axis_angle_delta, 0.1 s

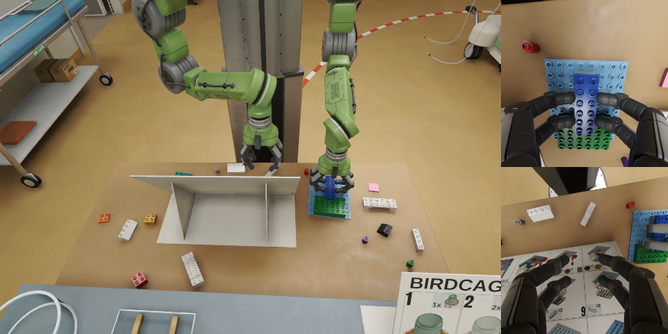R 229 -65 160, 0 0 -100, 35 94 0, 43, tips 19 -30 146, 18 29 146, -18 29 146, -18 -30 146. L 266 144 29, 1 0 -100, 32 95 0, 26, tips 18 23 129, 18 -20 129, -18 -20 129, -18 22 129. Base. Camera 842 -151 802, -68 5 -73, 15 99 -7

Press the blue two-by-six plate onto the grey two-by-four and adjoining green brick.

right position: 0.0 0.0 0.0; gripper: 4.3; index: 0.0 0.0 0.0; middle: 0.0 0.0 0.0; ring: 0.0 0.0 0.0
left position: -0.2 0.0 -1.3; rotation: 0.06 1.00 0.04 0.3; gripper: 1.1; thumb: 0.0 -0.4 -0.1; index: 0.0 0.6 -0.1; middle: 0.0 0.8 -0.3; ring: 0.0 -1.0 -0.4
base: 0.0 0.0 0.0
